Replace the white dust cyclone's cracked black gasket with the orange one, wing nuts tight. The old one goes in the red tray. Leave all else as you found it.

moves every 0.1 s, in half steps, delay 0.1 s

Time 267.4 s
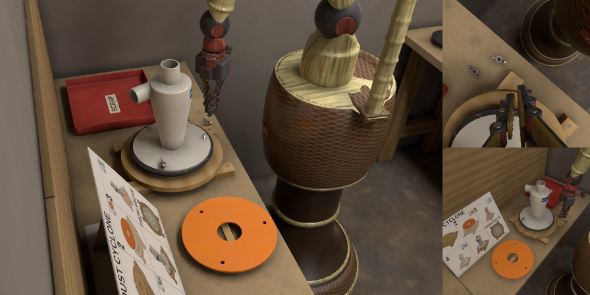C541 R509718547499600501587501451003e540550554

R550488402497538499500
R536494397496538498500
R521496391496538498500
R508498392496538498500
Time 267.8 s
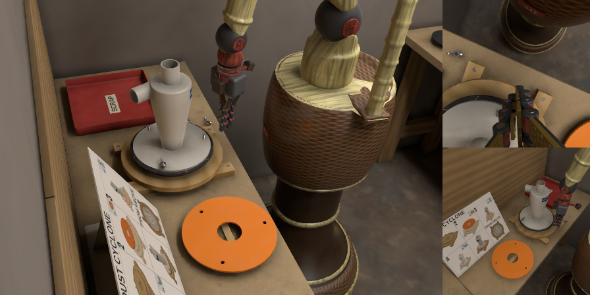C541 R518716526499600501570502428000e549548542

R496498392497538499500
R480496396497538499500
R464496401496538500500
R446498409495538499500
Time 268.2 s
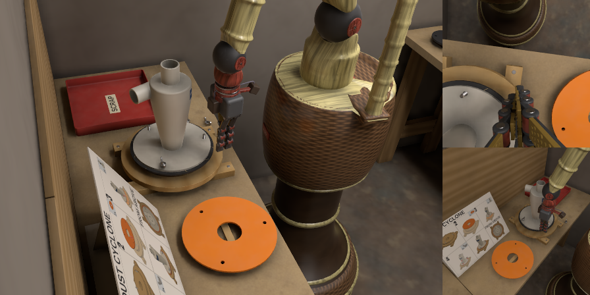C541 R515716503499600502547502412000e550551530

R432498417497538499500
R423498429500538500500
R419498443504538500500
R415496463509536500500
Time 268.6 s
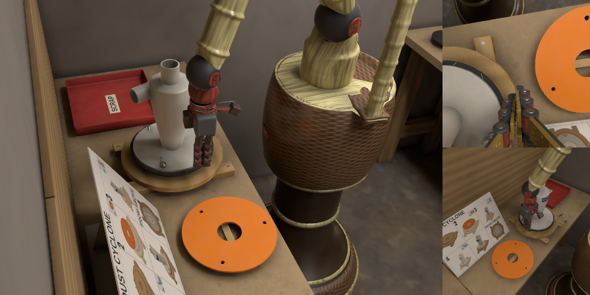C541 R500717486501600503520503402000e543557521

R415496484514534501500
R415498505519530501500
R417498520522528502500
R420500537521526504500
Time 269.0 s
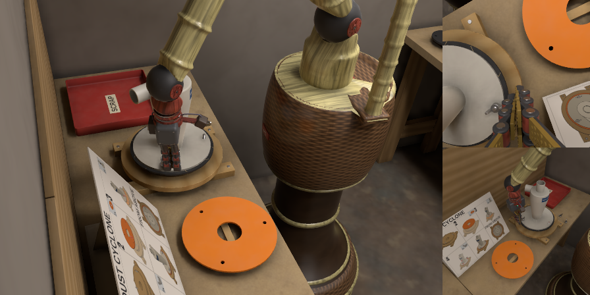C541 R481717483504599515496515401000e533566515

R428504548518520503500
R451506551511510503500
R474506543
R493502527
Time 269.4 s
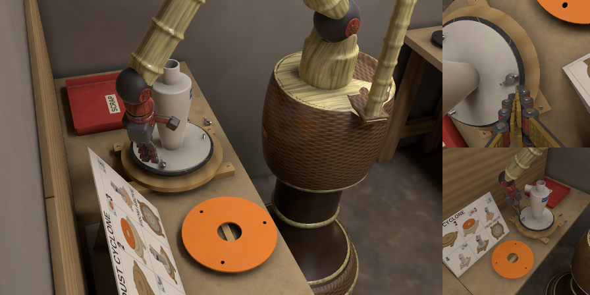C541 R467718492505597525483525405000e524573515

hold
hold
R501498502
hold
